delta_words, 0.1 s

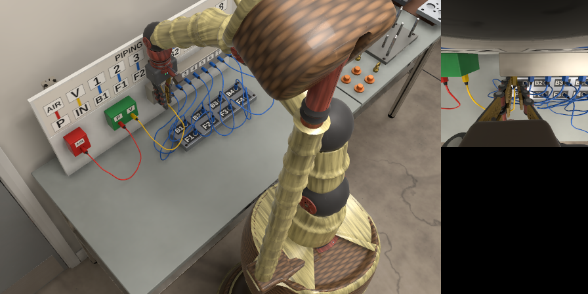R -157 1124 954, 0 100 0, 70 0 72, 12. Base. Camera 1287, 2 83 56, 100 -2 0

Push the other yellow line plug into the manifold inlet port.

R left 7 up 2 away 7 tipaway 1 tipleft 1 close 6
